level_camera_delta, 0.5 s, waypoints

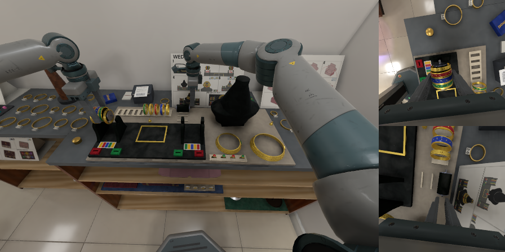R 17 473 639, 0 100 0, 2 0 100, 18. L -375 396 450, 0 100 1, 3 -1 100, 62. Base. Head -6 46. Camera 550, 0 72 69, 100 0 0

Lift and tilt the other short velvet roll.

R500511500500500500500 L500508500500500500492 B500500500
